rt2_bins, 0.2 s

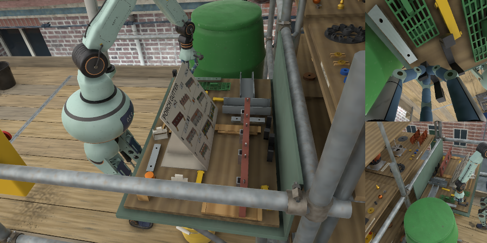R 332 343 93, 0 0 -100, -88 -48 0, 3, tips 0 -10 146, 7 4 146, -10 7 146. Base. Camera 619 -947 879, -21 73 -65, 98 18 -11

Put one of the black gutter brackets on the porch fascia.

0 136 112 152 128 128 96 255 128 128 128 128 127 127 128 127 127 128 128 128
